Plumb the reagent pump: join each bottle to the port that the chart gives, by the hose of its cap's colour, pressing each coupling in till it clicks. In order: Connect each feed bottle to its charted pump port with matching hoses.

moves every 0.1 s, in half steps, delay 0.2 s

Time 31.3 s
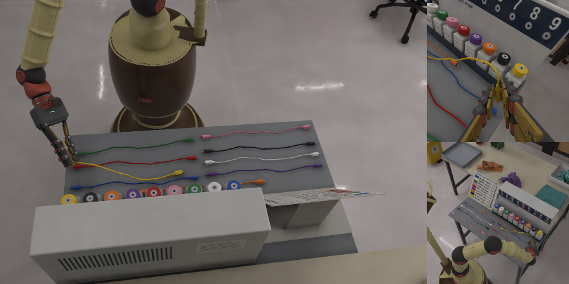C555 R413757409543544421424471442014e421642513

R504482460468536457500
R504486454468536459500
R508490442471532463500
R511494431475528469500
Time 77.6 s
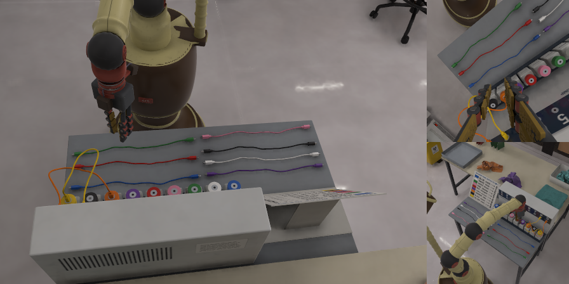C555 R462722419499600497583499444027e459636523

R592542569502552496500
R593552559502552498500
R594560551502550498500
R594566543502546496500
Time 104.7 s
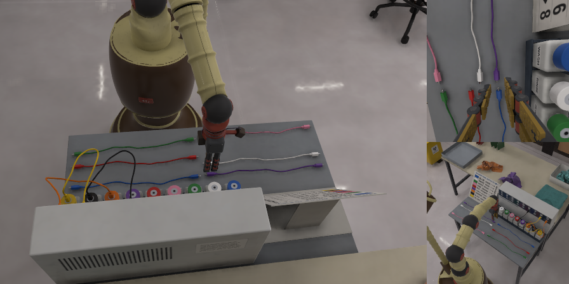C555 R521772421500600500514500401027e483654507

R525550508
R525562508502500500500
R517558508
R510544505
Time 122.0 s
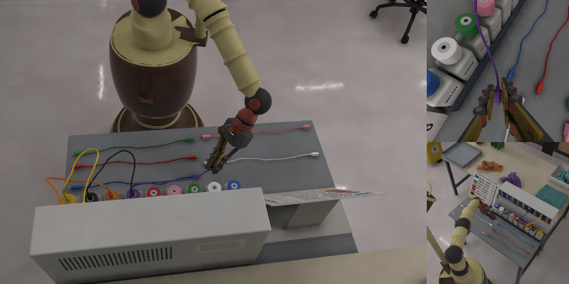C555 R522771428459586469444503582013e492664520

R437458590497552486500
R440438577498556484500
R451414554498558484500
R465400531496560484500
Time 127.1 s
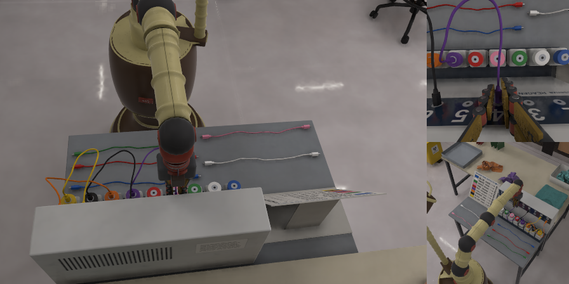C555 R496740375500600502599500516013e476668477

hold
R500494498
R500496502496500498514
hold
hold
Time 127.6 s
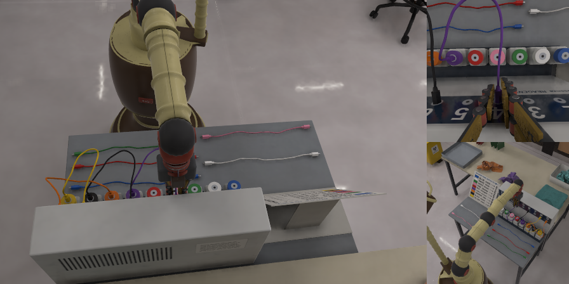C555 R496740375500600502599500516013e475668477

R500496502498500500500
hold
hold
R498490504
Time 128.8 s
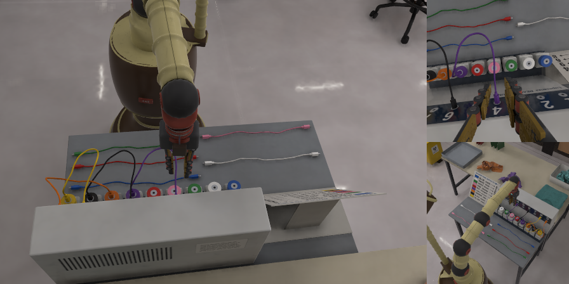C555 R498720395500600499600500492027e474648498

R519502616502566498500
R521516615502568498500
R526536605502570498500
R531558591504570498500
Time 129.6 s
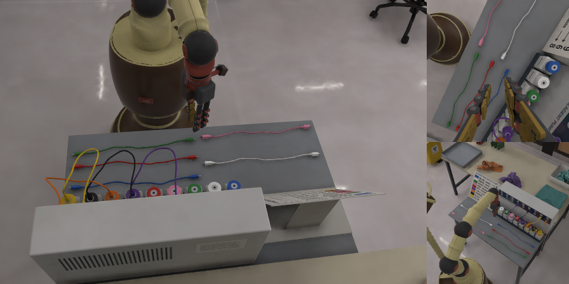C555 R510737434500600500549500413027e473640528

R530610499500544500500
R526606500500534498500
R516594500498518498500
R508570499
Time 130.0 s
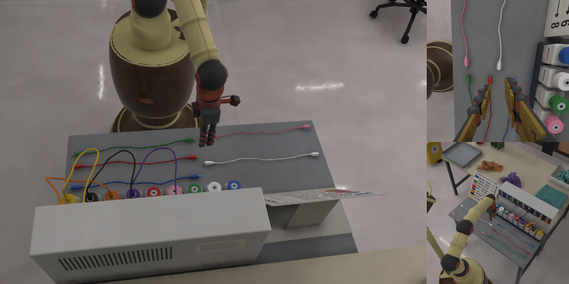C555 R517759433499600501520501402027e478648520

R504536500
R500508502498500498500
R498496502
hold
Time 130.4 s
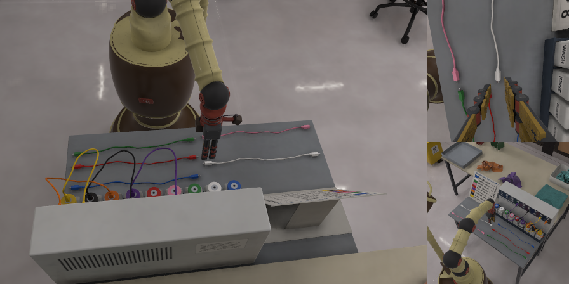C555 R519772433500600500514500401027e480651517

hold
hold
hold
R498494500
hold
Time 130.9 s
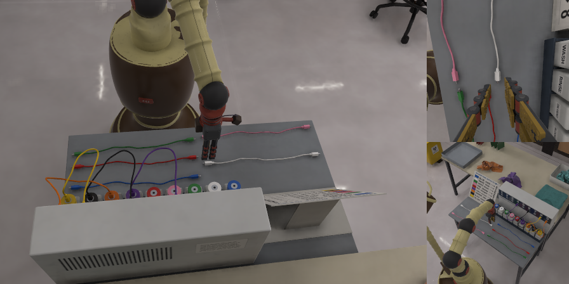C555 R519772433500600500514500401027e480651517

hold
hold
R514524505
R527552507502502500500
R525566506
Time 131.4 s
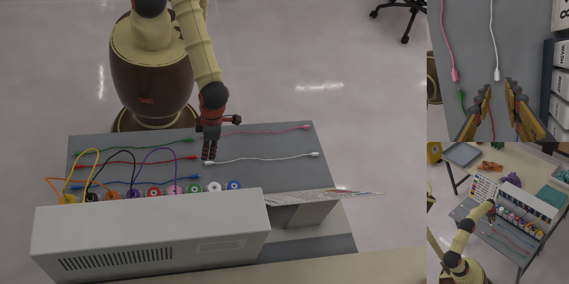C555 R520774433501600500514500401027e480652516

R518558504500502500500
R508544505
R502530504
R498514502
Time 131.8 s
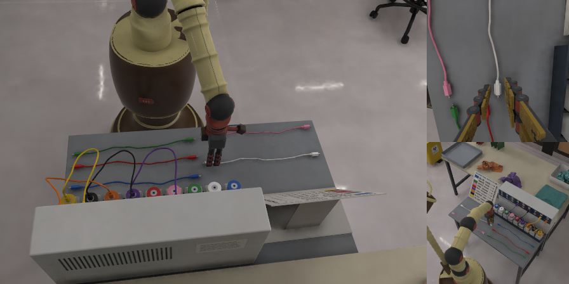C555 R524787434500600501513502401027e485658511

hold
R500496502
R500496502500500500473
hold
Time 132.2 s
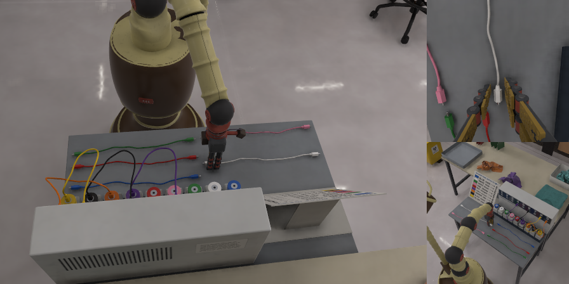C555 R524789434500600501513501401027e485659510

R498496502
hold
hold
hold
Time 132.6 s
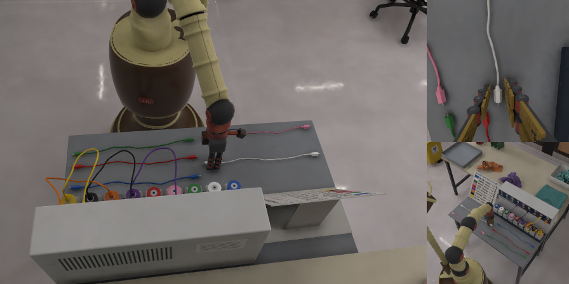C555 R524789434500600501513501401026e485659510

hold
hold
hold
hold
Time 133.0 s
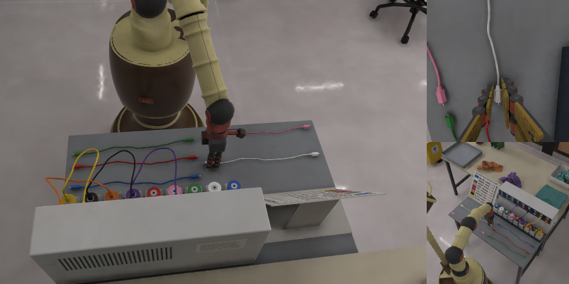C555 R524789434500600501513501401014e485659510

hold
hold
R496468502498502498500
R492438499495504491500
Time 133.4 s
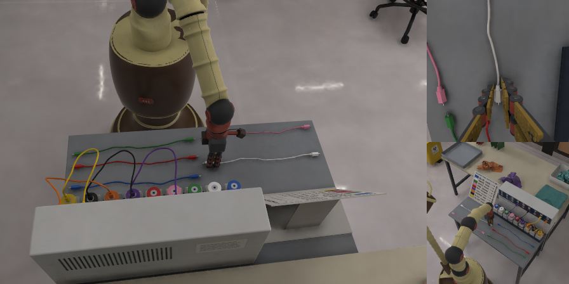C555 R524789434500600501513501401014e485659510

R488426497486508475500
R484436496480514458500
R483442492475518447500
R483448488475518445500
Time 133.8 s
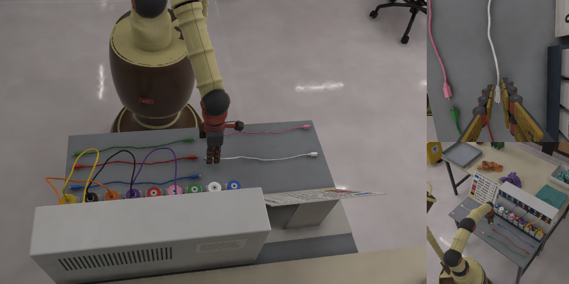C555 R522776433517598491506490401014e476651521

R481458488477518448500
R479462486479518450500
R479464484481518448500e468524537
R480462482481518446500e476514516
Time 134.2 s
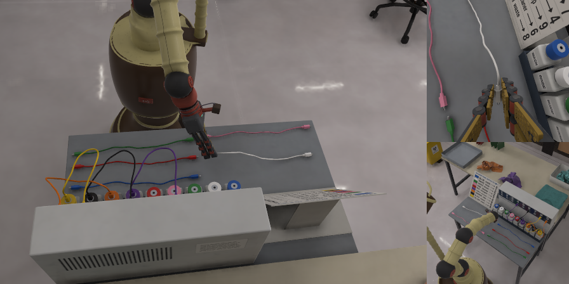C555 R519768431546584473488476404014e465652536

R478464478481520444500e482512498
R478464476483520444500
R479464468483522442500
R480464462486522440500
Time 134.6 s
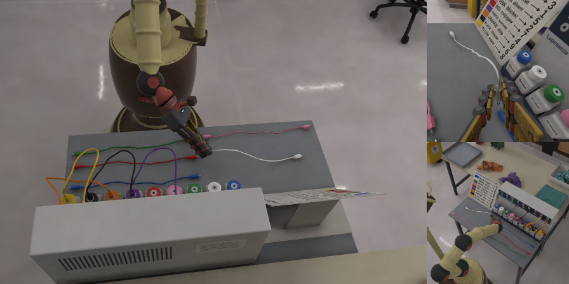C555 R515760426571552453461474412014e461655538

R484466452488524441500
R491468443489526443500
R509476431491524451500
R528484420494522461500
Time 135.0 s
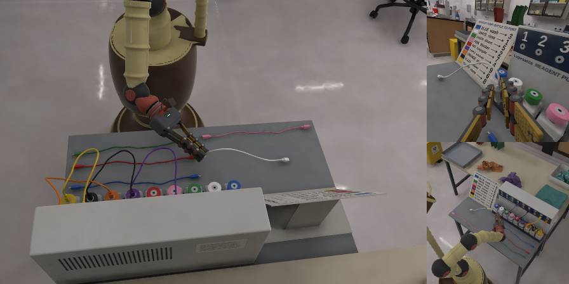C555 R512754417576520439440485421014e459661526

R540490421498516474500
R546496434499508486500
R536498457
R518498484
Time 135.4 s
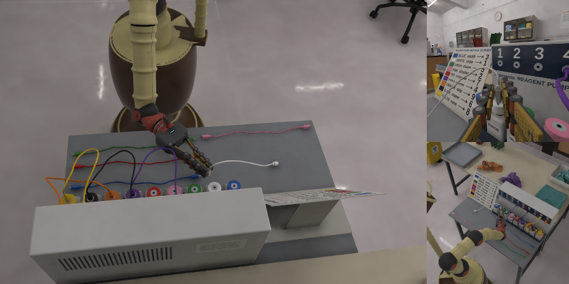C555 R518751400570500429429499430014e464670514

hold
Re509460445
hold
hold
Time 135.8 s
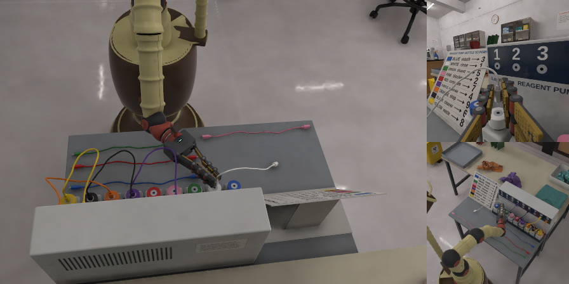C555 R521751396570499428428499430014e465670511

hold
hold
R498506504500500502500
R496516504
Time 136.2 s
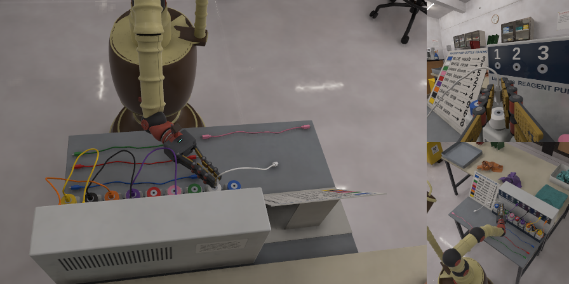C555 R522752396570499428428499430014e465669511

R498516504
R498510504502500500500
R498506504
R498504504
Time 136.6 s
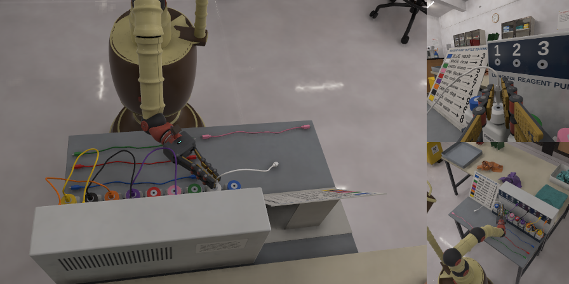C555 R522755396570500428428499430014e465671509

R500504502
R500508504
hold
hold
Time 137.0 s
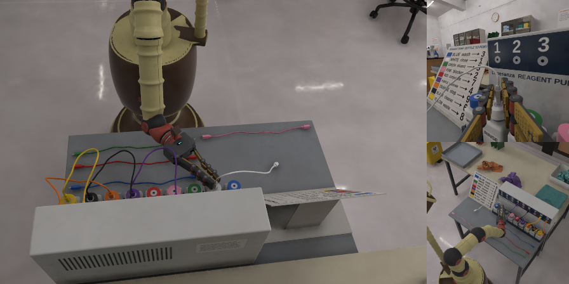C555 R521756396570500428428499430014e465672509

hold
R500508504
R500514504
R500516504
R500518504
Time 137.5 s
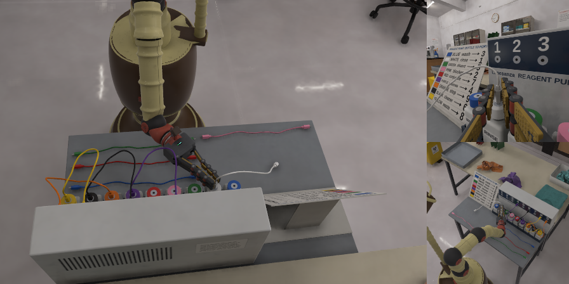C555 R521757397570500428428499430014e466673508

R499520506
R499522506
hold
Re505488468
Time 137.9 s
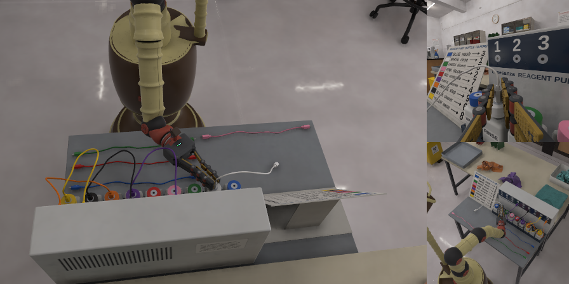C555 R521758396570499428428499430014e466674507

Re503488468
hold
Re504500484
hold
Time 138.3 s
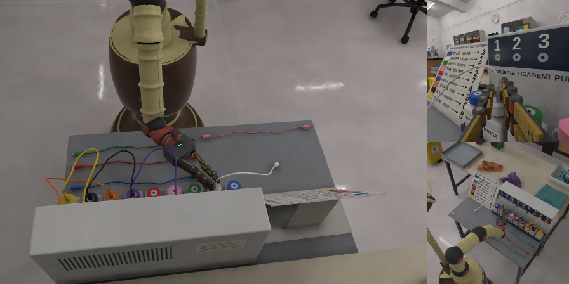C555 R521758397570499428428499430014e466672505

hold
R500506504
R500498502504500502513
hold
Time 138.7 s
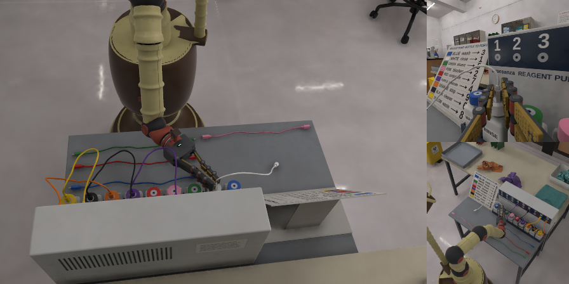C555 R521758396570499428428499430014e466672505

hold
hold
hold
hold
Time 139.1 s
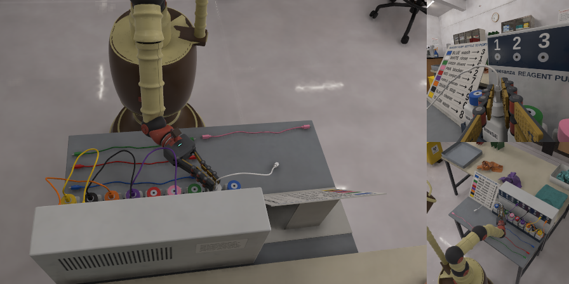C555 R521758396570500428428499430017e466671505

hold
R498494502
R495494506
R478494524
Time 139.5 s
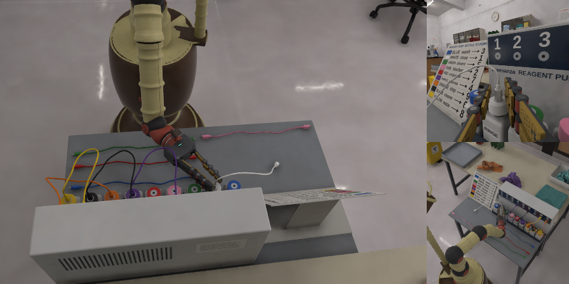C555 R522758396570501428428499430027e466671505

R459490550
R448482579498498502500
R454478598493490505500
R480472605479472514500
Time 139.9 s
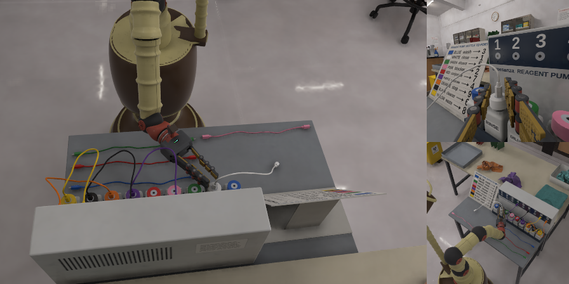C555 R514757406570501428428499430027e462666511

R510468601465454525500
R534468584457442528500
R546470567453438528500
R551478553451438525500
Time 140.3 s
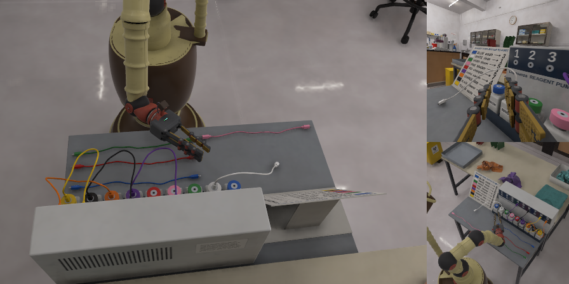C555 R514752425584500446447477418027e457662517

R550480545450440523500
R549482539448440519500
R547486535448438517500
R545490530448438517500
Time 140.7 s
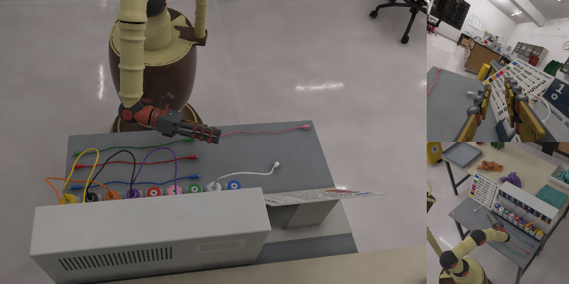C555 R525747435599505486492441420027e459664512

R546492526448438515500
R544494524449438511500
R542498522451440509500
R540500520451440509500
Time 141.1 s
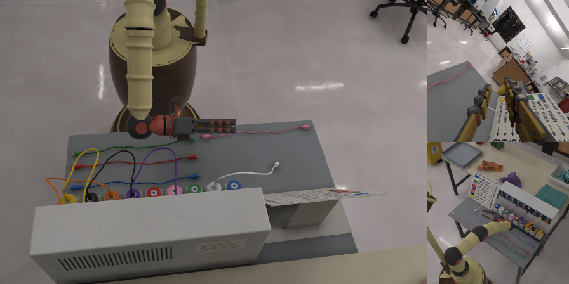C555 R536746441594519527530417453027e465667503

R538500518449440509500
R537502516451438507500
R537504514451438505500
R537508512453438506500
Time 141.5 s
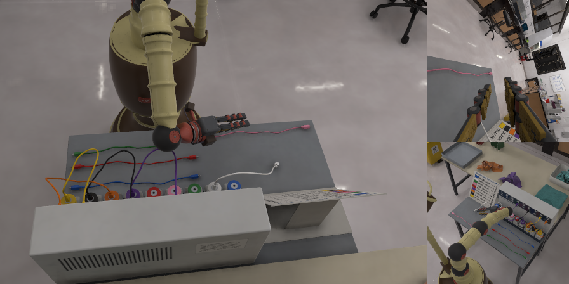C555 R545747445573540555546411504027e475669497

R537506512453438506500
R535508509453438506500
R535508507453438508500
R536510505455438508500
